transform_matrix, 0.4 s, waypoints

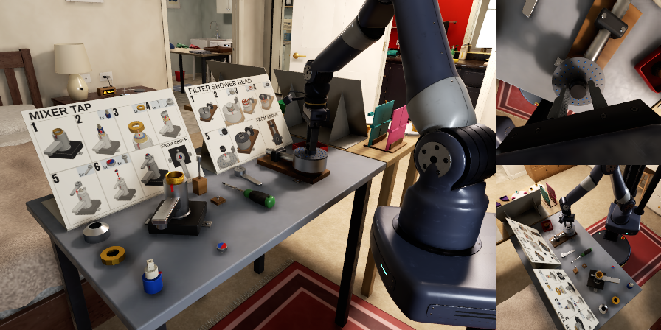R 293 -393 909, 1 0 -100, 16 -99 0, 39. Base. Camera 384 623 1271, 10 -91 -40, -99 -11 1
matrix: 0.987 0.161 0.007 0.293 0.161 -0.987 0.003 -0.393 0.008 -0.002 -1.000 0.909; gripper: 0.039
base: 0.000 0.000 0.000

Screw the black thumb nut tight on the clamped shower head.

matrix: 0.450 0.893 0.005 0.293 0.893 -0.450 0.001 -0.393 0.003 0.003 -1.000 0.909
